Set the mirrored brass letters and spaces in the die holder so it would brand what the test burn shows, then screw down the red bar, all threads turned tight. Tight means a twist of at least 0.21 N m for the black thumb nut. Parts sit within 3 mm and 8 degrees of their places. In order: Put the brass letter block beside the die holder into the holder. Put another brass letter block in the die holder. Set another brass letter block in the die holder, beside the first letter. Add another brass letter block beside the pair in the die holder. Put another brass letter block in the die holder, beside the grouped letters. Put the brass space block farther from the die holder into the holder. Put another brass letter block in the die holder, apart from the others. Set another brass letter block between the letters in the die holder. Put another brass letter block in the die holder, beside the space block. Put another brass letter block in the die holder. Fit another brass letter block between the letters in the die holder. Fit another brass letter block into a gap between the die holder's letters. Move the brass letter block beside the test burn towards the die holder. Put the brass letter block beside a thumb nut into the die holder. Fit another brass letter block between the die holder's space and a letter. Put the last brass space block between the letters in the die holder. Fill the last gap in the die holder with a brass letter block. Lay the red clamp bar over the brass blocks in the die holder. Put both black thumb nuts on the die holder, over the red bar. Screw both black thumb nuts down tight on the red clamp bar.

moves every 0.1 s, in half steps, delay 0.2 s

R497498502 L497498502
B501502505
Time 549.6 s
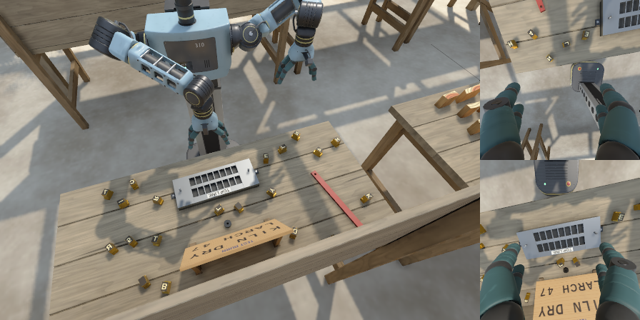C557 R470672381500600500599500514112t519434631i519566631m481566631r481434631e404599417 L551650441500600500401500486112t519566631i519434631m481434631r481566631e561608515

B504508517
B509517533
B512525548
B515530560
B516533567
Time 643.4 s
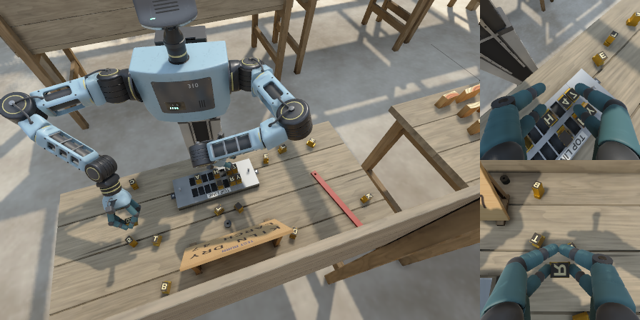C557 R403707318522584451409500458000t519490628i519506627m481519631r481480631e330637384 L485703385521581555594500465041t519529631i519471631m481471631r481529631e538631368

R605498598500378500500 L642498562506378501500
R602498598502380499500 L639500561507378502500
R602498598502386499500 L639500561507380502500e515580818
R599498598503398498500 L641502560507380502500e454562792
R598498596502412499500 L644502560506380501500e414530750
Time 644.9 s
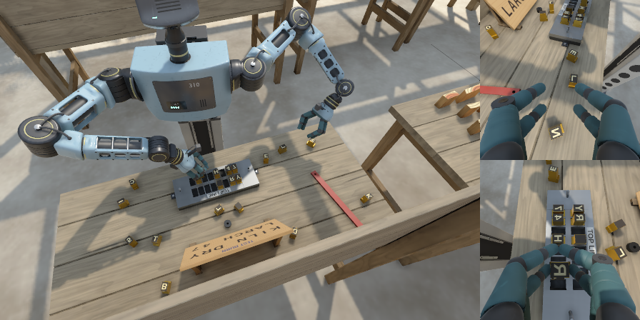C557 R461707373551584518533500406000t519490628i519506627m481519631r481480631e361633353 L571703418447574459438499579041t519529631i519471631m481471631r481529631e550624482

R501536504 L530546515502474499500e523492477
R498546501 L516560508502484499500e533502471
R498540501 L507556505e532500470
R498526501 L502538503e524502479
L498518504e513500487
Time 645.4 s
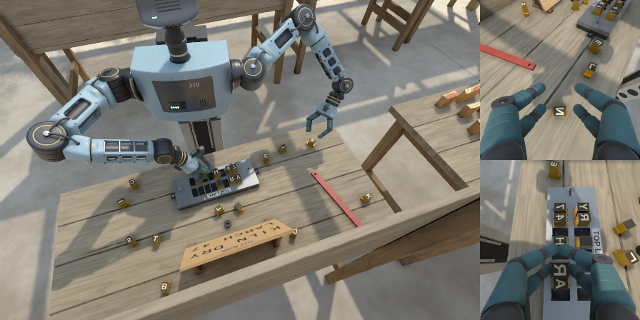C557 R463712375551584518533500405000t519490628i519506627m481519631r481480631e365636351 L580710421459574447421499561041t519529631i519471631m481471631r481529631e552619478

L497506502
hold
hold
hold
R497500500 L498504501
R496502498 L498510501
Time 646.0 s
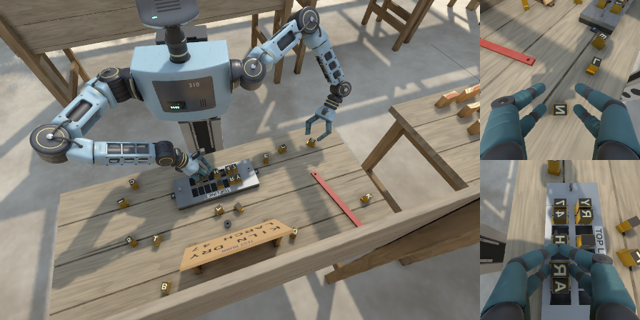C557 R463716375552584518533500405000t519490628i519506627m481519631r481480631e366638351 L581715422460574446420500560041t519529631i519471631m481471631r481529631e555619475

R494506499 L496522501499498498500
R496510501 L496532501
R497512502 L496538501
R498514501 L498540501t500494500i500505500m500506500r500495500
R498514501 L497534500t500488500i500511500m500512500r500489500
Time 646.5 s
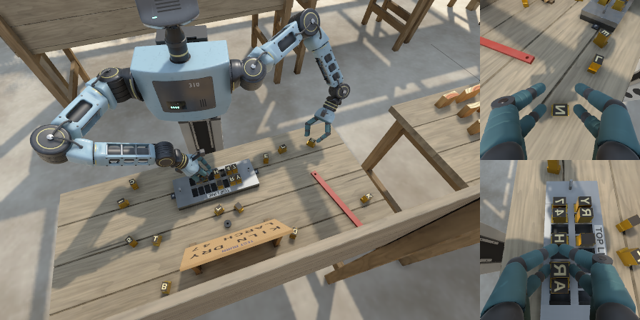C557 R462717374552584518533500405000t519490628i519506627m481519631r481480631e366639351 L581717421460574446420500559041t519529631i519471631m481471631r481529631e556621475

R498514501 L498524501t500488500i500511500m500512500r500489500
R497510502 Lt500496500m500507500
Lt500499499i500503499m500504499r500496499
Lt500497498i500506498m500508497r500491497
Lt500494497i500508496m500512495r500488495
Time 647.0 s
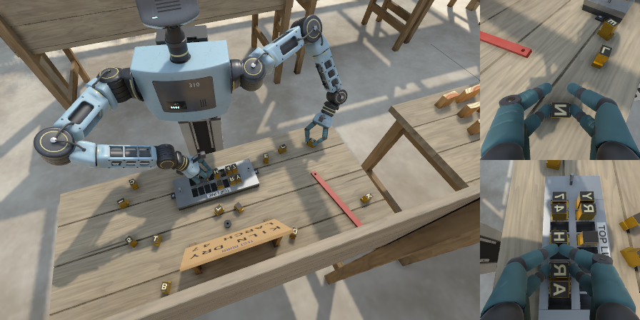C557 R462720374551584518533500405000t519490628i519506627m481519631r481480631e366641351 L581725421461574446419500559020t519518631i519482631m481480631r481521631e559625474

Lt500495498r500488496
Li500505498m500511496
Li500502500
hold
hold
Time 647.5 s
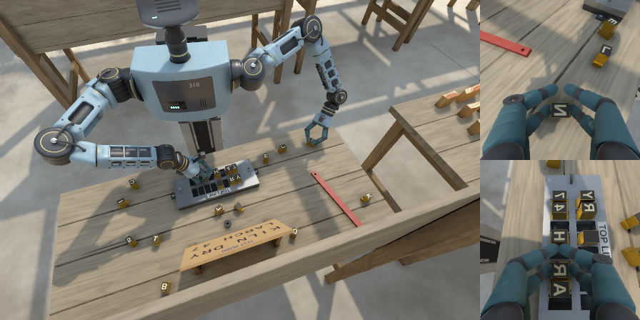C557 R462720374551584518533500405000t519490628i519506627m481519631r481480631e366641351 L581725421461574446419500559006t519513628i519490627m481481631r481520631e559625474

R498502501i500501500m500487495
R498504501t500496501i500506502m500492497r500508497
R498504501t500488502i500514503m500501499r500500499
Rt500485503i500518504m500506500r500494500 L497496502
Rt500488502i500515503m500506500r500494500 L497484502
R497496502m500506501r500494501 L498466501
R497484502m500503500r500498500 L498438501e477466513
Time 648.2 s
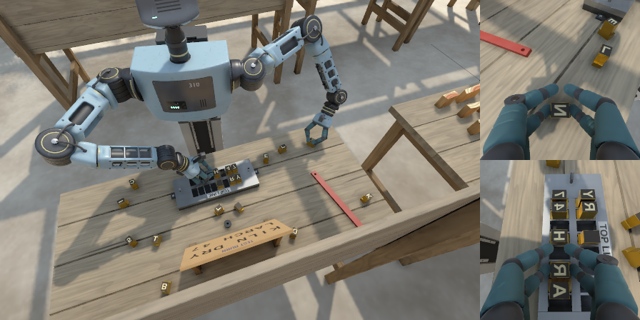C557 R462721374552584518533500405020t519481630i519517629m481522631r481478631e367641351 L581725421461574446419500559006t519513628i519490627m481481631r481520631e559625474

R496466501m500501500 L496418501e473448508
R496442501 L494414502500502500500e475436497
R496422501500502500500 L492422499500506500500e483438485
R493418491500504500500 L485448494500514500500e497454477
R487428477498510501500t500497500i500503500m500503500r500497500 L473474488498524501500e507474477
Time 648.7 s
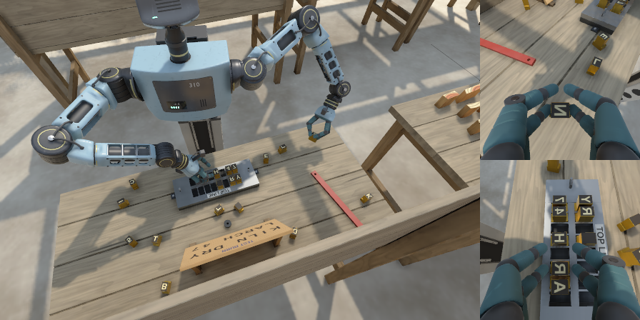C557 R462716374552584518532500405035t519474631i519526631m481526631r481474631e365638351 L580713421461575446419500559006t519513628i519490627m481481631r481520631e554616475

R467454452500522503500 L456492479498540501500e517490474
R443478427499536506500t500497500i500503500 L439498471498554501500e522496470
R412494407499552508500 L420496463500572500500e529498462
R387498398499562511500 L403496454500588500500e536502454
R369500394500570513500 L389496449500602500500e543510444
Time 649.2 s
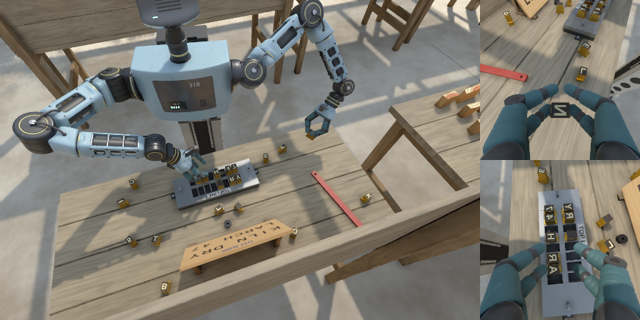C557 R458703367552585511521500402040t519472631i519528631m481529631r481472631e357630356 L574707418450574456434500575006t519513628i519490627m481481631r481520631e556610470

R360502399501574514500 L381498446500610500500e550520433
R348502419503576513500 L378498441500616500500e556536426
R333502442503574513500e412538625 L376498439500618500500e562560416
R320502468505574513500e415552648 L375498440500620500500
R312504484505574513500 L375498440498620501500
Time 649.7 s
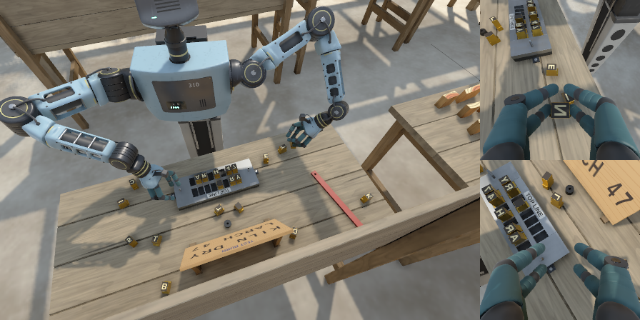C557 R434703346545589490477501403041t519471631i519529631m481529631r481471631e337631373 L553707409433574496494500600006t519513628i519490627m481481631r481520631e565613457

R317506496507570512500 L375496438497620500500
R331514505509564511500 L377498436497618500500
R363534513507550509500 L377498434497618500500e472700311
R400554518506534508500 L376498432498618501500e429662289
R438562515504520505500 L374498433498620501500e392596274
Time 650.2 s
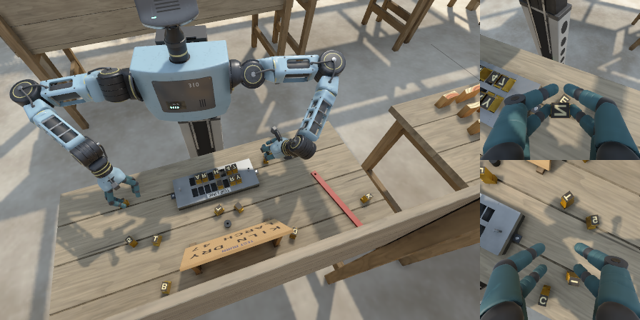C557 R392704339527592473427501432042t519471631i519529631m481529631r481471631e323643406 L524706396461574555581499558006t519513628i519490627m481481631r481520631e577642431

R469558512 L373498434497622500500e368526276
R488538507 L375496438497622500500e346468290
L381496438497618500500e328436319
L389496442499612498500e321422358
R501498504 L397498446498604501500e324422399
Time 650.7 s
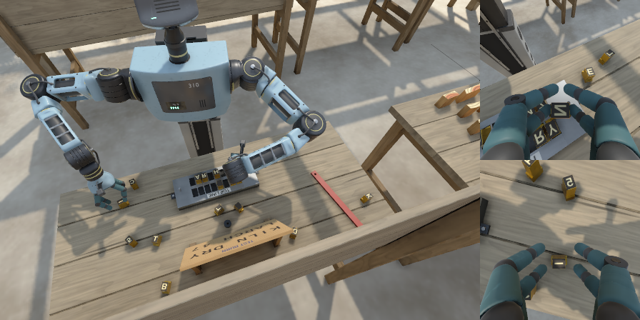C557 R379715341519594472417500444042t519471631i519529631m481529631r481471631e322645416 L499707381518574565596500473006t519513628i519490627m481481631r481520631e554662384

L410498453498590501500e344422434
L424500461500576503500e368428461
L441500470500558503500e397436479
Re499494496 L458500479500544503500e424450491
L475502487500526503500e452466497
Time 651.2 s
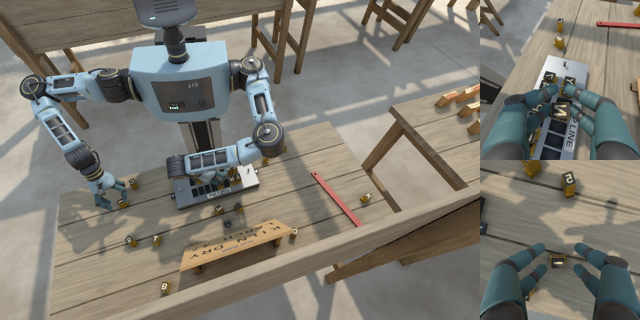C557 R378716342519594472417500444042t519471631i519529631m481529631r481471631e322645416 L478706368558573535552499414006t519513628i519490627m481481631r481520631e519645362

L485506494500516503500e469478499
L494524499e473484501
L498540501e477494500
L501544502e480506500
L501538502e487510500
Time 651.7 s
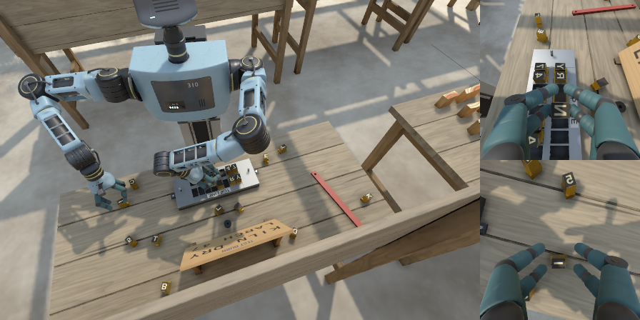C557 R379716342519594472417500444042t519471631i519529631m481529631r481471631e322644415 L472708364564574522532500405006t519513628i519490627m481481631r481520631e507638361

L502524503
L501510502
hold
hold
hold
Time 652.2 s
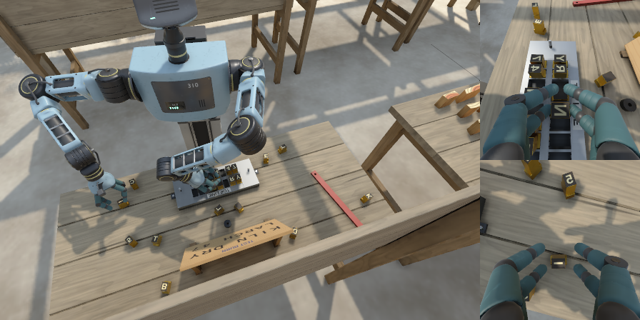C557 R378716342519594472417500444042t519471631i519529631m481529631r481471631e322645416 L472715364564574522532500405006t519513628i519490627m481481631r481520631e504639361

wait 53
L502498503
L505500503498500501500
L507502505498500504500
L507504505
R502504503 L505506503
R504510502 L504508505
